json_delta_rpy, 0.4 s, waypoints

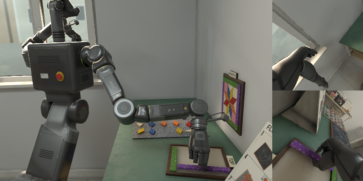R -142 -747 37, 0 0 -100, -98 -19 0, 12, tips 15 27 124, 15 63 126, 7 44 71, -10 41 63, -22 39 57. L 386 199 479, 0 0 -100, -100 0 0, 96, tips 15 12 123, 21 -106 124, 4 -106 125, -13 -107 122, -28 -104 102. Base. Camera -929 -822 527, 89 39 -23, 39 -92 -4

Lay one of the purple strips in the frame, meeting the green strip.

{"right": {"position": {"x": -1.6, "y": 2.5, "z": -2.4}, "rotation": {"roll": 0.1, "pitch": 0.2, "yaw": -0.3}, "grip": 0.00, "thumb": {"thumb_x": 0.2, "thumb_y": 2.6, "thumb_z": 0.2}, "index": {"index_x": 0.0, "index_y": -2.6, "index_z": -0.7}, "middle": {"middle_x": -0.1, "middle_y": -0.3, "middle_z": 0.3}, "ring": {"ring_x": 0.0, "ring_y": -0.5, "ring_z": -0.1}, "little": {"little_x": 0.2, "little_y": 0.0, "little_z": 0.3}}, "left": {"position": {"x": 0.2, "y": -0.1, "z": -0.1}}, "base": {"forward": 0.1, "left": 0.1, "turn_left": 0.0}}
